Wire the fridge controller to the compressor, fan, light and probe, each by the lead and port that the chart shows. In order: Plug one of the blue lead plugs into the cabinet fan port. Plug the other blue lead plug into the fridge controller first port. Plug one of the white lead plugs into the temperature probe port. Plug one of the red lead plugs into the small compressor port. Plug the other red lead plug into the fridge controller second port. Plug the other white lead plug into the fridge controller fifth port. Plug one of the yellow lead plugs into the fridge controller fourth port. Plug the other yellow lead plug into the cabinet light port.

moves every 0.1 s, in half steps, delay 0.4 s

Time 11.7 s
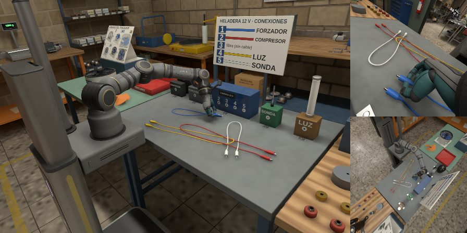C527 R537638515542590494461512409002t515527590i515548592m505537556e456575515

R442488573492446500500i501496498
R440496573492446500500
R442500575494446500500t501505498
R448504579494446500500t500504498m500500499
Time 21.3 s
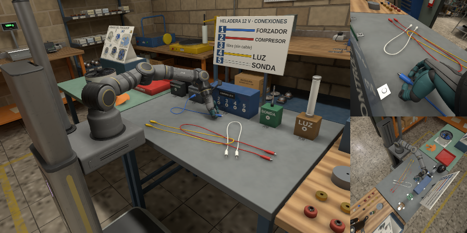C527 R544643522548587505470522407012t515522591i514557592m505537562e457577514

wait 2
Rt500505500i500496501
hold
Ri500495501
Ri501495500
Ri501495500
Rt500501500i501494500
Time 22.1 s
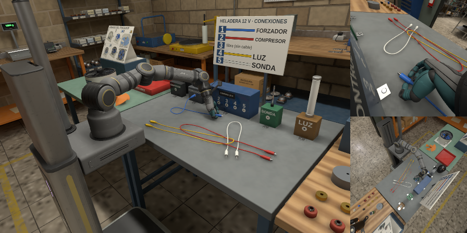C527 R544644522548587505470522407009t515524591i515555592m505537562e457578514

Rt500498499i500499499
Rt500501498i500498498m500500499
R500496498500498500500m500500497
R500488498t500503499i500497499
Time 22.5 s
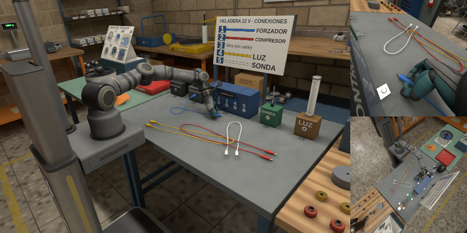C527 R544644522548587505470522407004t515527591i515549592m505537562e457578514

R498486496496492502500m500500497
R496488496492484502500m500500497
R494494494488476503500t501503499
R494496494486470503500t501504499i501497499m500500498
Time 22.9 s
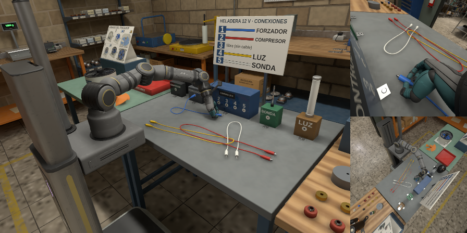C527 R544644521548587506471522407003t514527590i515548591m505537560e457577514

R492498492482466505500
R493498490482464505500
R493498490482466503500
R494500492484468503500
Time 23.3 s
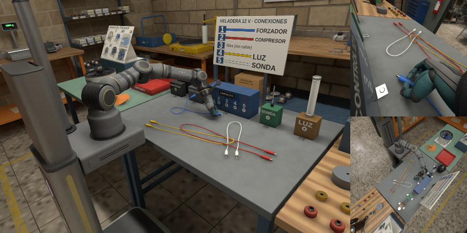C527 R543642521546588506481517403003t515527590i515548592m506537557e454575516

R496504496488476503500
R496506496492484502500
R496512496496492502500
R498518496
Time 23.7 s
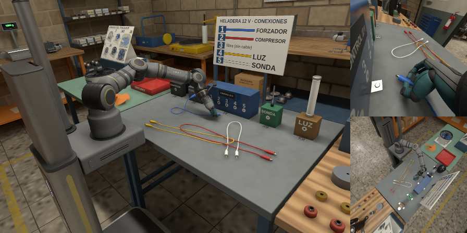C527 R542642519543590506500507400003t515527590i516548592m506537556e449573519

R500518498
hold
R500508500500500500500
hold
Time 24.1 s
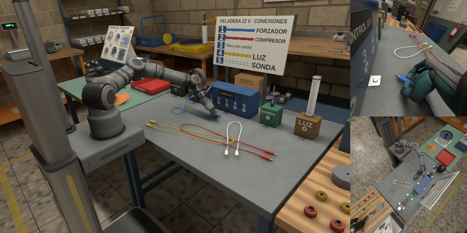C527 R540643518541591506513500401003t515527590i516548592m506537556e446573520

hold
Rt500505499i500494498
R500504500t500508497i501492496m500500499
R500494500t500509497i501491495m500500498
R498480502
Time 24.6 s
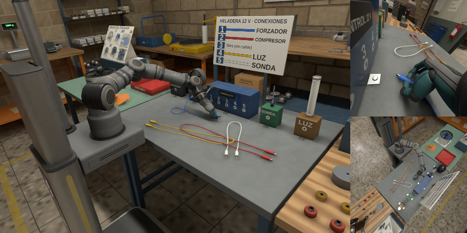C527 R540645518541591506513500401002t515527590i516548591m506537556e446574520

R494470508502494500500t501509496m500501498
R487464515506484502500t501506498i501493497
R481460525510472505500t501504499i501496498
R472456537512462507500e458434500
R469460548514456509500t500505498i501495497e460432494
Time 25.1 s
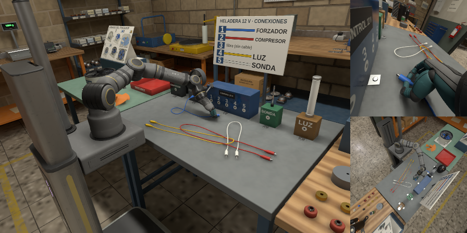C527 R540643519541591506513500401002t515528590i515547592m506537554e445573520

R471470557516452509500i501494497
R477490563516454509500t500507497i501493496m500500499
R483504563514458509500t501507497
R487510553512466507500
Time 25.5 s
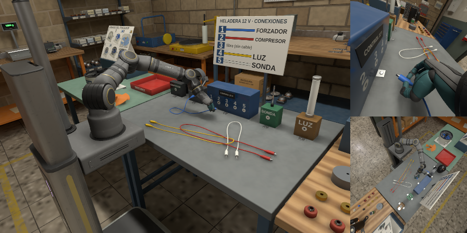C527 R537636523537591517528506404003t515527591i515547592m506538553e440563521

R492510540510474505500t501506497i501494496
R497506524506484502500t501505498i501495497
R499502510t501504498
Rt500504498m500500501
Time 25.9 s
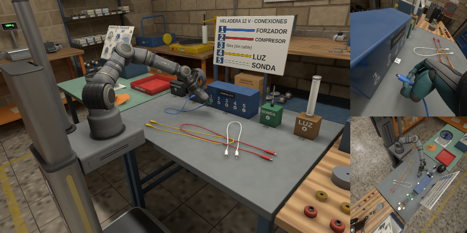C527 R531634537523591535556517419003t515527591i515547592m506538553e436554518

R500500500
Ri501496498
hold
hold
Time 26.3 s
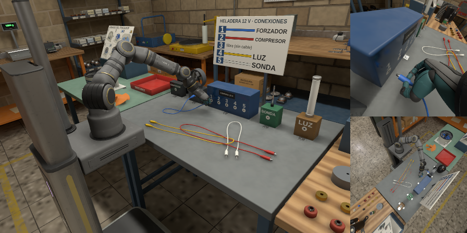C527 R530635541518590540564521426003t515527590i515547592m506538552e438552517

R508500504500494500500
R516498509500490502500
R519498511498488502500
R518500509498490502500
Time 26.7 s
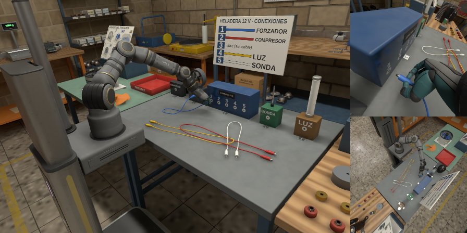C527 R530635541518590540564521426003t515527590i516547592m506538553e438552517

R512500509
R510500507
R510500507
R510500507
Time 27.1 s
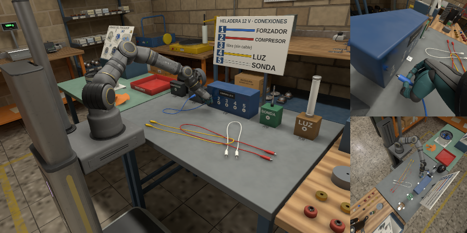C527 R532635543515590540568521429003t515527590i516547592m506538553e440552516

hold
Rt502505498i501495497
Rt502506498i501494497
Ri501493496
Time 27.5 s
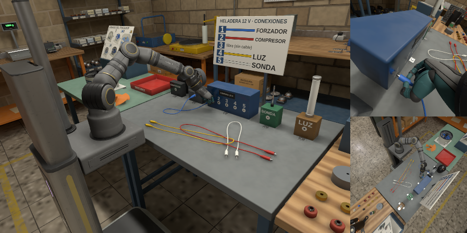C527 R534635544514591540569521430003t514527590i516547592m506538553e442553516

Rt502508497m500500499
Rt503511495i502490494
R504498502502502500500t503518491i503484489m500500501
R504498502500506500500t504522487i505481485m500500501
R506498504500510500500i505480484
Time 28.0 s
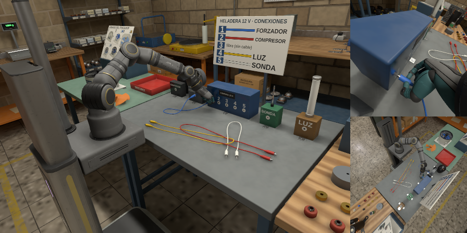C527 R534635545514590540569521430003t514527590i516547592m506538553e443554516

R508500506500514500500t505523486i505479484m500500499
R510500509500520500500
R512500509500522500500
R513500511500524500500
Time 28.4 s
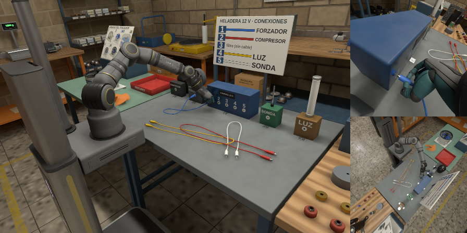C527 R534635545514590541568521429002t514528590i516548592m506538554e443554516

R515500511502524500500
R517500511502520500500
R517500511500514500500t506522486i505479483
hold
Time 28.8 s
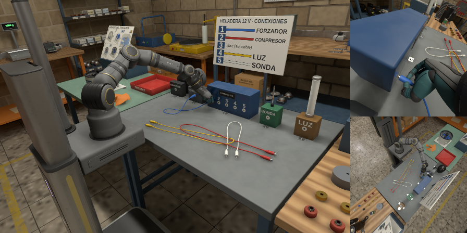C527 R535635546518591538560521422002t513528591i515547592m506538553e442558518

R512500507500500498500
R508502502500486498500
R504502498500470500500
R500500494500462500500
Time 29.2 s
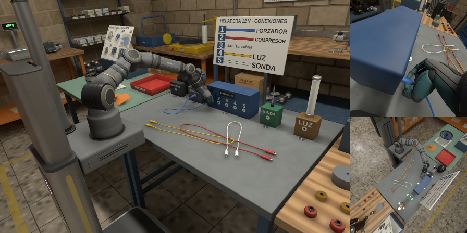C527 R536635547523590536549521416002t511528590i515547593m506538553e444562519

R496500492500464500500
R496500492500476500500
Rt504521487i504481485
Rt504521486i505481484
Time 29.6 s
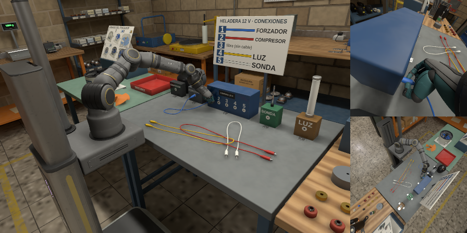C527 R536635547521590537556521420001t511528590i516547593m506538553e444560518

Rt504522485i505480483
hold
Rt503517489i504484488
Rt500506497i501494497
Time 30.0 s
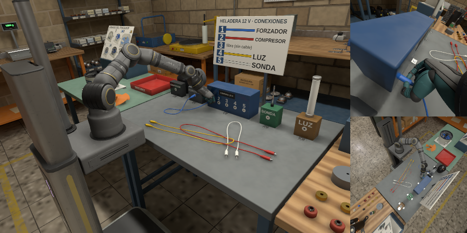C527 R536635546514590540568521430002t514528591i516547592m506538553e443555516

R500498498t500499500i500501500
Rt500499500
R500500498t500498500i500502500
Rt500498500i500502500
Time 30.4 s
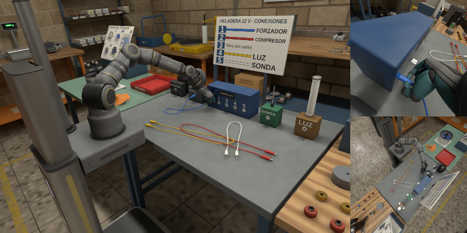C527 R536635546514590540569521430002t514528591i515547592m506538553e443555516

Rt500495500i499507499m500500501
Rt500492500i499509499m500499505
Rt500496499i499507499m500498506
Rt500500499m500499506
R500496498m500500505
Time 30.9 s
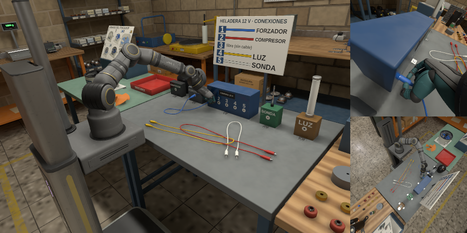C527 R536635546514590540568521430006t514525591i515549593m506538553e443555516

R494478492t500502500
R489460483500496500500i500499500
R489460475502478500500m500500501
R492476471504460500500
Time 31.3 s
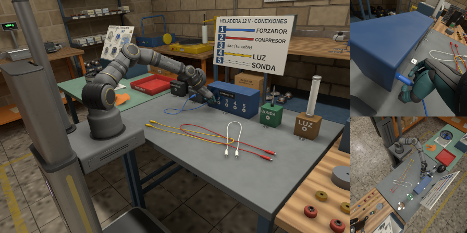C527 R536635546514590540568521430014t514520590i514557592m506536558e443555516

R494492470506448498500
R492498468506442498500
R492498466506440496500
R492498464506440496500
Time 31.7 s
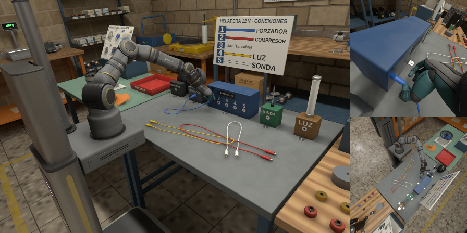C527 R534630544512590541572521433013t514521590i514557591m506536562e442549514

R492498462506442496500
R490496459506442498500
R490496457506440498500
R490494457508440498500
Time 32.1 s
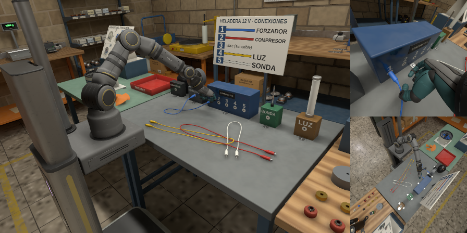C527 R532629538498589546590522463012t514522590i514556591m506536562e449537500

R492494462508440498500
R494496468508440498500
R496498472508440498500
R498498472508440498500
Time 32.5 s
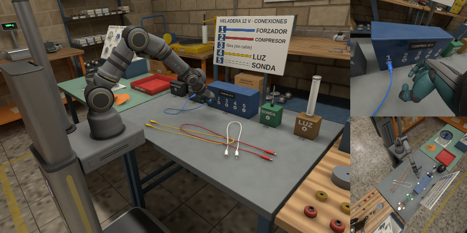C527 R530629532484588545598520495012t514522590i514556591m506536562e461532477

R496498472508442498500
R494500470508442498500
R492500470508442498500
R492500470506440498500
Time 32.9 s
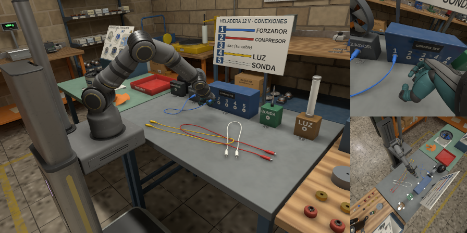C527 R527628524468587538591517537012t514522590i514556591m506536562e469538456

R492500470506440498500
R492500470506440498500
R492500470506442498500
R490500469506442498500
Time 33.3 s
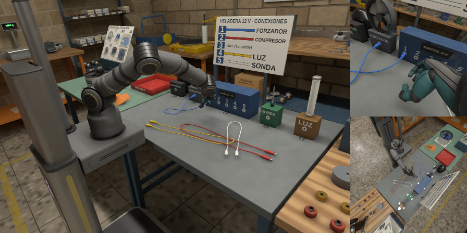C527 R526628518457586528571514569012t514522590i514556591m506536562e474546446

R490500471504442498500
R490498471504442498500
R489498473504442498500
R489500473506442498500
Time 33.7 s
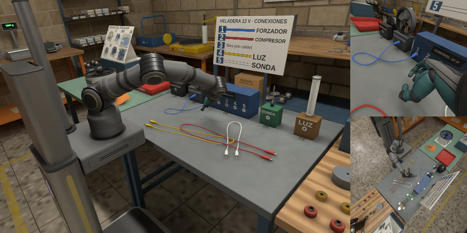C527 R524628512450586513540509591012t514522590i514556591m506536562e478555445

R489500475506440498500
R489500475504440496500
R490498471504442496500
R488498467504442498500
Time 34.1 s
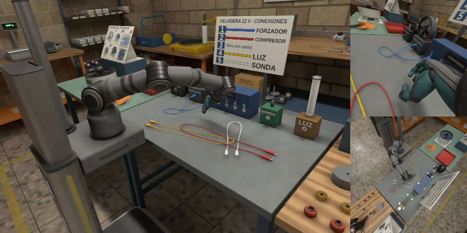C527 R522628506450586497504506600012t514522590i514556592m506536562e481562448

R486498463504442498500
R484498461504440498500
R484498461504440496500
R486498461506442496500
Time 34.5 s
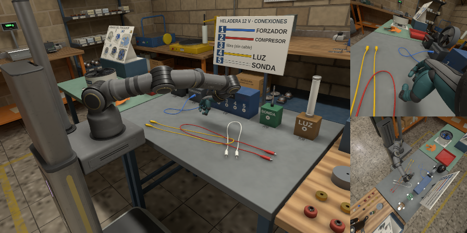C527 R520628500456588482467502594012t514522590i514556591m506536562e483568455

R486500463506442498500
R486500465504442498500
R488498469504444496500e496482494
R488498471504446496500
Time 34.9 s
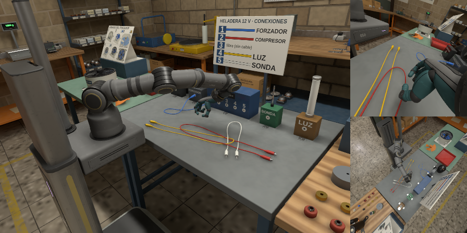C527 R518628493467589470434500575012t514522590i514556592m506536562e484569459

R489498475504456498500
R493498482502468498500
R497498490500482500500
R498500496500492500500
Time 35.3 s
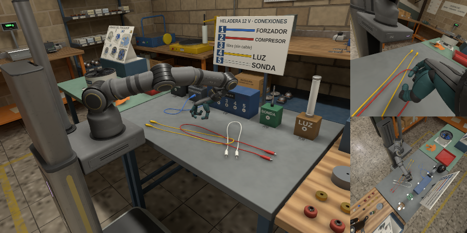C527 R516628486481591464411499546012t514522590i514556591m506536562e483566459

R500500498
hold
hold
hold
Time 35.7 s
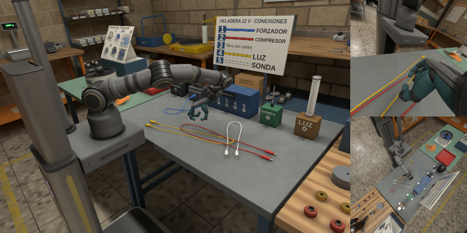C527 R515628482490592462403500524012t514522590i514556591m506536562e482563457

hold
R498500502
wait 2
R500498502
hold
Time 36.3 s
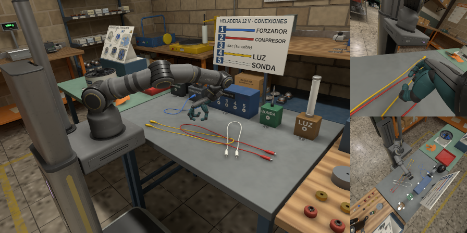C527 R515628482491592462403500523012t514522590i514556591m506536562e482563457

hold
R500500500
B500497500
B500487499
B500473499
B500459498
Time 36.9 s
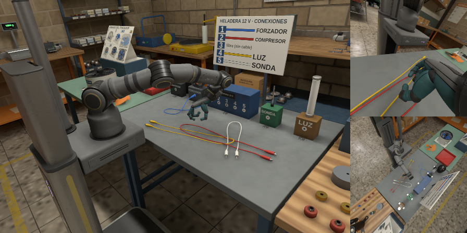C527 R515628482491592462403500524012t514522590i514556591m506536562e482563457

B500449498
B500442498
B500439497
B500440497
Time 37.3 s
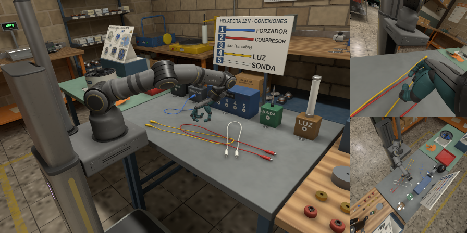C527 R520628476491592462403500524012t514522590i514556591m506536562e486563453

B499445498
B499453498
B500463498
B500477499
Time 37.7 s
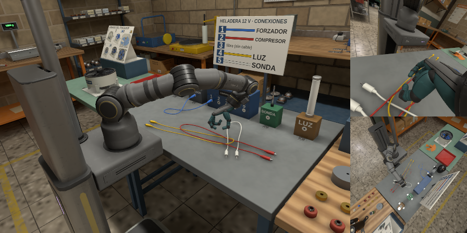C527 R538628457490592462403500525012t514522590i514556592m506536562e503563435

B500491500
hold
hold
hold
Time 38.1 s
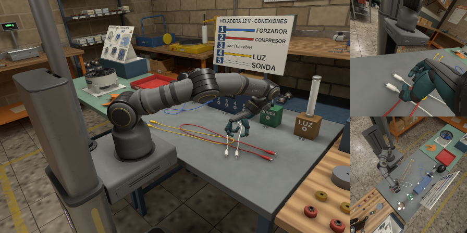C527 R550628443490592463403499525012t514522590i514556591m506536562e517563419

hold
hold
R500502500
R500520502
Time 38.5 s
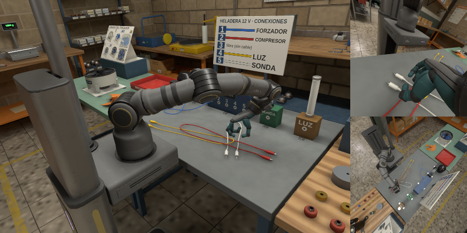C527 R551628442490592462403500525012t514522590i514556591m506536562e518563418

R498540504500498500500
R498548504
R498544504
R500528502
R500514502
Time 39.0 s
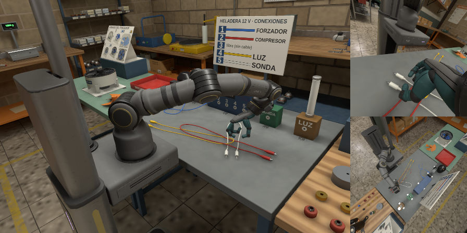C527 R551629442490592462403500525012t514522590i514556591m506536562e518563418

hold
R500500500
R500500500
hold
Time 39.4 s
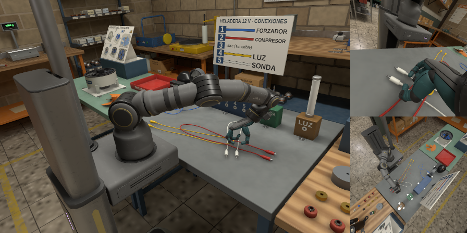C527 R551636443490592462403499524012t514522590i514556591m506536562e519567419

hold
R497512486500496500500
R491524474498494498500
R491528472
R493524480
R496522488500498500500
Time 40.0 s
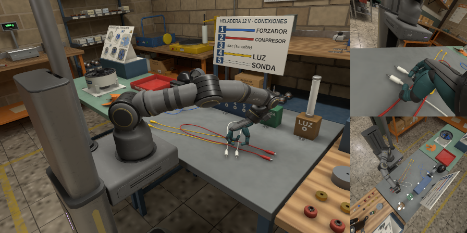C527 R551638443490592462403500524012t514522590i514556591m506536562e519568419

R498520494
R500514498
hold
R500502500
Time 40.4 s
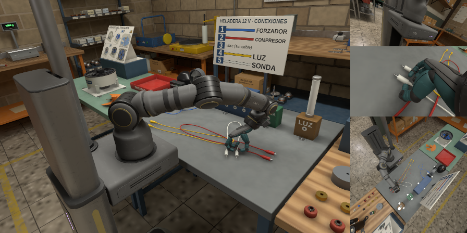C527 R549643438492592461402501521012t514522590i514556591m506536562e519568417

Ri500501500
Rt501500500
hold
hold
